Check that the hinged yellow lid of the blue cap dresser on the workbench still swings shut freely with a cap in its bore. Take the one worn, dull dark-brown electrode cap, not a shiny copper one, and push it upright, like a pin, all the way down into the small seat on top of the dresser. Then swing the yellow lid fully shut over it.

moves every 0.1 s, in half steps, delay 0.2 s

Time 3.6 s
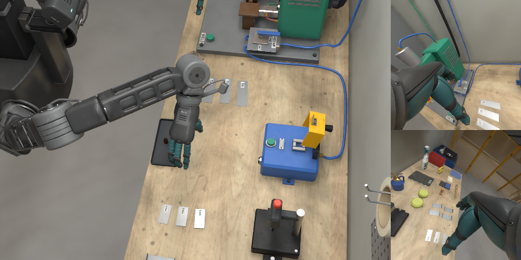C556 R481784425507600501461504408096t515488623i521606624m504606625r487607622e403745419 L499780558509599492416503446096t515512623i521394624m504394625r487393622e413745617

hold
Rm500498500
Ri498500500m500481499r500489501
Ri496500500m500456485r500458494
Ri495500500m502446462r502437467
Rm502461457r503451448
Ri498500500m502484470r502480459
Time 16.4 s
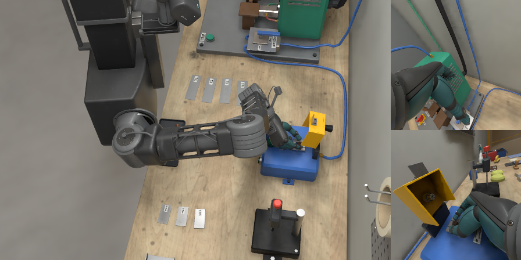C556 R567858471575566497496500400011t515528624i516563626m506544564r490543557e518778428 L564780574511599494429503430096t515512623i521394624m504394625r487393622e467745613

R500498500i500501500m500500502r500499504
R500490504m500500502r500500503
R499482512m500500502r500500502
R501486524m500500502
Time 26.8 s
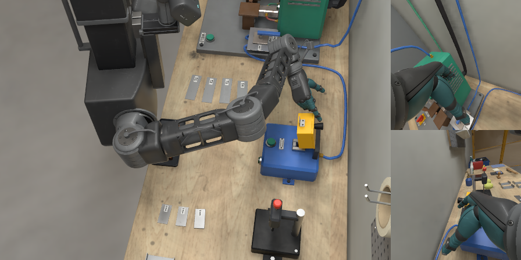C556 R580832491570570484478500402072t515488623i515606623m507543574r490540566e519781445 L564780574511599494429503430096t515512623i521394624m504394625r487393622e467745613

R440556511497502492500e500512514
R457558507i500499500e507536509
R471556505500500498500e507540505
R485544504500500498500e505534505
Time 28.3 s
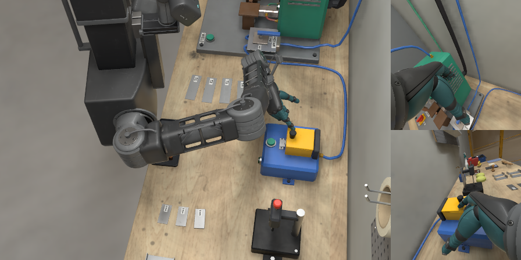C556 R565849494574564482477500403072t515488623i515606623m507543574r490540566e519786448 L564780574511599494429503430096t515512623i521394624m504394625r487393622e467745613

R444438510e478426512
R436442511e476430515
R438452511e474436515
R446462510e476448515
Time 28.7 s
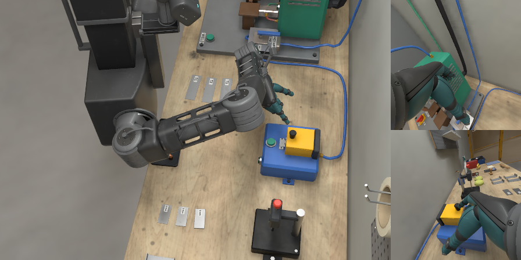C556 R558838495575564483477500403072t515488623i515606623m507543574r490540566e517775449 L564781574511599494429503430096t515512623i521394624m504394625r487393622e467745613

R457470509e480462512
R475484505e489480507
hold
R500500500
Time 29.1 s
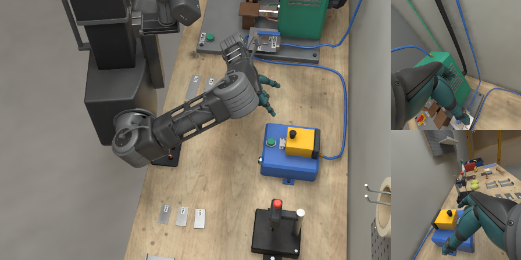C556 R546829497575564483477500403072t515488623i515606623m507543574r490540566e511763452 L564781574511599494429503430096t515512623i521394624m504394625r487393622e467745613

hold
hold
hold
hold
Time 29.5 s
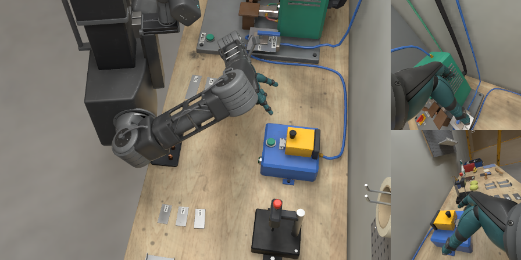C556 R546829497575564482477500403072t515488623i515606623m507543574r490540566e511763453 L564780574511599494429503430096t515512623i521394624m504394625r487393622e467745613

hold
hold
hold
hold
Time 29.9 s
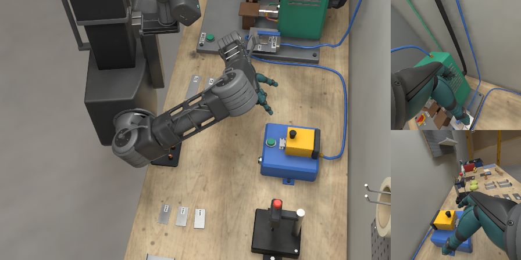C556 R546829497575564482477500403072t515488623i515606623m507543574r490540566e511763453 L564780574511599494429503430096t515512623i521394624m504394625r487393622e467745613

hold
hold
hold
hold
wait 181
done
